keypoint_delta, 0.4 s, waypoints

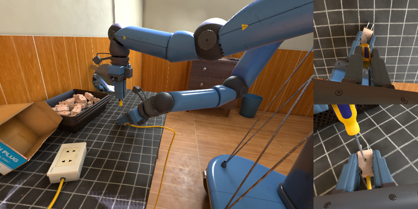R -124 339 584, -72 57 38, 46 -1 89, 25. L -132 227 586, -1 100 0, 27 0 96, 15. Camera 879, 3 40 91, 100 -7 0

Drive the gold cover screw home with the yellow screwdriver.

R499501500513500522490500478 L499495499496500487509500515
